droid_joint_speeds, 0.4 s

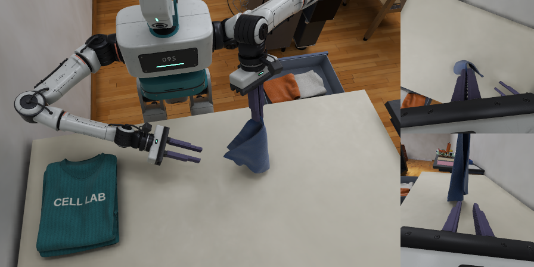R joints 96 46 -112 119 -50 -1 -45, 454 51 954, 29 91 -29, 95 -30 0, 30. L joints -24 143 59 96 -60 93 78, 451 232 1169, 35 13 -93, 50 -86 7, 3. Torso joints 278. Base. Camera 842 17 1871, -46 5 -89, 15 99 -2

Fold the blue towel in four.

[-0.53, -0.33, 0.41, -0.29, -0.16, -0.09, -0.09, 0.76, 0.00, 0.00, 0.00, 0.00, 0.00, 0.00, 0.00, 1.00, 0.000, 0.000, 0.000, 0.000]
